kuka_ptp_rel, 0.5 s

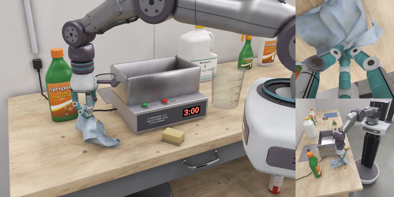R joints 4 71 47 60 -82, 567 -33 108, 1 0 -100, 21 98 0, 0, tips 0 -7 126, 4 2 125, -3 2 124. Torso joints 800. Camera 165 571 461, 31 -86 -40, -94 -34 -1

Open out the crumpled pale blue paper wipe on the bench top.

PTP_REL {A1 -4.61, A2 9.02, A3 -7.59, A4 -5.22, A5 4.65}
GRIP(28.9)
